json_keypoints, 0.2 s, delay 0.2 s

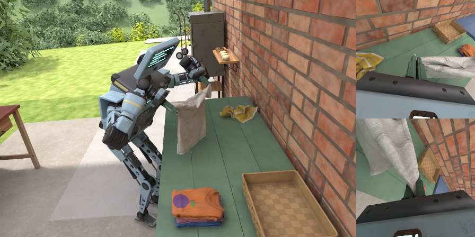R 454 -228 1139, 76 14 -63, 64 -9 76, 3. L 460 208 1140, 80 -18 -57, -22 -98 0, 3. Base. Camera 1122 -1291 1717, -46 76 -45, 87 48 -9
{"right": {"points": [362.6, -245.3, 1214.6, 446.9, -227.4, 1130.3, 461.8, -229.4, 1148.0]}, "left": {"points": [364.1, 230.0, 1207.8, 457.9, 197.3, 1139.5, 462.8, 219.5, 1139.5]}, "base": [0.0, 0.0, 0.000]}

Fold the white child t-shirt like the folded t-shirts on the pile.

{"right": {"points": [362.4, -245.3, 1214.6, 446.4, -227.3, 1129.9, 462.1, -229.5, 1148.5]}, "left": {"points": [364.0, 230.1, 1207.8, 457.6, 196.4, 1139.5, 463.0, 220.7, 1139.4]}}
